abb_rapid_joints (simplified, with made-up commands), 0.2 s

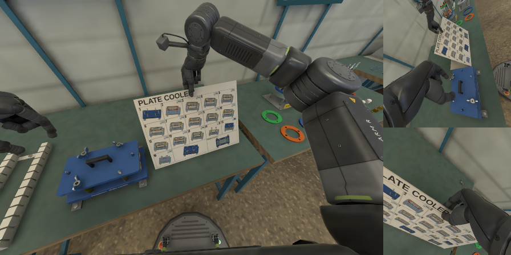R joints 101 17 -78 78 81 -91 44, 526 -18 253, -26 -8 -96, 92 28 -27, 1, tips 15 38 125, 24 53 126, 6 53 126, -10 40 66, -21 39 60. L joints 113 96 -68 127 121 -88 -6, 268 328 312, 0 0 -100, -70 72 0, 25, tips 15 -19 125, 15 -75 126, 6 -43 74, -10 -40 66, -22 -39 59. Torso joints 297. Base. Head -3 46. Camera 90 -1 536, 67 -3 -75, -5 -100 0
T_ROB_R: MoveAbsJ [101.5,16.7,-77.8,78.1,80.7,-91.0,43.6], v10, fine, tool0;
T_ROB_R: g_MoveTo 0.6;
T_ROB_R: Set_thumb [15.1,37.8,124.7];
T_ROB_R: Set_index [24.0,53.3,126.1];
T_ROB_R: Set_middle [6.2,53.4,125.8];
T_ROB_R: Set_ring [-9.9,40.4,66.2];
T_ROB_R: Set_little [-21.4,39.5,59.7];
T_ROB_L: MoveAbsJ [113.3,95.9,-68.2,126.5,121.5,-87.8,-5.7], v10, fine, tool0;
T_ROB_L: g_MoveTo 25.0;
T_ROB_L: Set_thumb [15.0,-19.1,124.5];
T_ROB_L: Set_index [15.1,-74.8,125.9];
T_ROB_L: Set_middle [6.0,-43.3,74.3];
T_ROB_L: Set_ring [-9.8,-40.3,65.7];
T_ROB_L: Set_little [-21.5,-38.6,59.0];
Set_torso [297.1];
Set_base [0.0,0.0,0.0];
Set_head [-2.7,46.1];

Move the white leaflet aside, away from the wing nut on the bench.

T_ROB_R: MoveAbsJ [101.8,18.7,-77.1,82.7,80.5,-91.6,46.6], v100, fine, tool0;
T_ROB_R: g_MoveTo 0.1;
T_ROB_R: Set_thumb [16.6,52.8,118.7];
T_ROB_R: Set_index [21.4,46.3,122.4];
T_ROB_R: Set_middle [5.6,47.6,121.6];
T_ROB_R: Set_ring [-9.9,40.4,63.7];
T_ROB_R: Set_little [-21.4,39.5,57.7];
T_ROB_L: MoveAbsJ [113.4,95.8,-68.1,126.6,121.5,-87.8,-5.6], v10, fine, tool0;
T_ROB_L: Set_thumb [15.1,-19.8,124.5];
T_ROB_L: Set_index [15.1,-73.9,125.8];
T_ROB_L: Set_middle [6.0,-43.6,74.0];
T_ROB_L: Set_ring [-9.9,-40.3,65.8];
T_ROB_L: Set_little [-21.3,-38.7,59.1];
